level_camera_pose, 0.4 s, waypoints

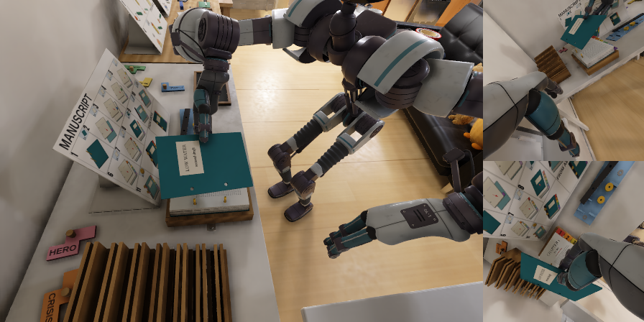R -61 408 406, 8 33 -94, -18 93 31, 0, tips 22 47 153, 30 66 154, 6 67 153. L 298 458 174, 0 100 0, 99 0 12, 119, tips 22 14 152, 30 -130 154, 6 -130 154. Base. Camera 614, 6 77 64, 100 -8 0
R485602352508533406482593531000t500500500i500500500m500500500 L575614293500600500599500512119t500500500i500500500m500500500 B500500500

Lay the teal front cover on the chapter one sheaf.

R487613356497519402503598518000t504521492i499489496m500496498
